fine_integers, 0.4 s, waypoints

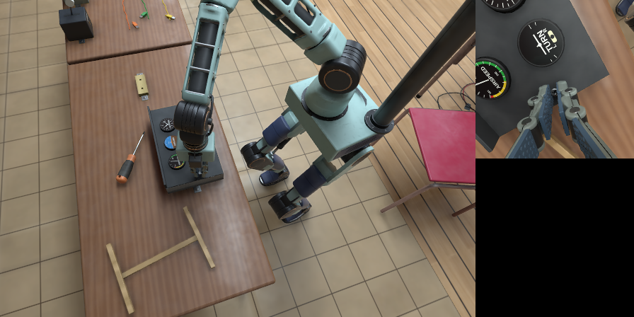R 468 11 71, 0 0 -100, -90 44 0, 9. Base. Camera 570 371 874, -25 -39 -89, -89 45 6
46782,1099,7130,-16538,26684,9,879,0,0,0

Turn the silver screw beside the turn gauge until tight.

46781,1098,7330,-16540,26668,26,2400,0,-3,-1
